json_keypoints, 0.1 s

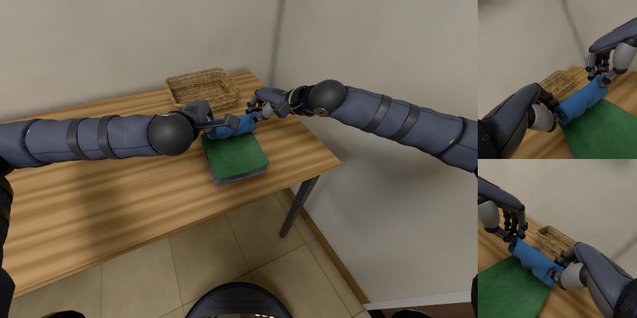R 586 -45 140, 20 37 -91, 78 51 37, 1, tips 21 44 123, 22 62 127, 4 58 126, -12 52 122, -28 55 109. L 541 77 141, 39 -17 -91, -92 -10 -38, 0, tips 18 -46 121, 18 -61 126, 3 -59 126, -13 -52 122, -28 -54 110. Base. Head 0 50. Camera 127 0 497, 64 0 -77, 0 -100 0
{"right": {"points": [562.2, -89.3, 249.3, 577.7, -50.2, 136.4, 593.8, -39.7, 144.2], "thumb": [20.7, 44.2, 122.8], "index": [21.8, 62.3, 126.8], "middle": [4.1, 57.6, 125.5], "ring": [-12.5, 52.1, 121.6], "little": [-28.0, 54.5, 109.1]}, "left": {"points": [494.5, 96.7, 249.4, 531.7, 75.8, 136.8, 550.2, 77.7, 144.4], "thumb": [18.1, -45.8, 121.3], "index": [18.3, -61.3, 126.3], "middle": [3.1, -59.3, 125.5], "ring": [-13.0, -51.8, 121.7], "little": [-28.0, -53.6, 109.5]}, "base": [0.0, 0.0, 0.000], "head": [-0.001, 0.871]}

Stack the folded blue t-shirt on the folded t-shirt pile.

{"right": {"points": [546.1, -95.2, 237.1, 562.2, -55.9, 124.4, 577.8, -45.9, 131.9], "thumb": [17.9, 58.0, 117.0], "index": [20.9, 47.6, 122.3], "middle": [4.5, 52.5, 123.4], "ring": [-12.5, 52.0, 121.6], "little": [-27.9, 54.5, 109.1]}, "left": {"points": [478.5, 90.4, 237.3, 515.9, 69.7, 124.7, 534.3, 71.9, 132.2], "thumb": [20.3, -75.4, 103.2], "index": [19.9, -34.9, 115.1], "middle": [4.3, -47.0, 119.4], "ring": [-12.9, -52.6, 121.6], "little": [-27.9, -53.6, 109.6]}}
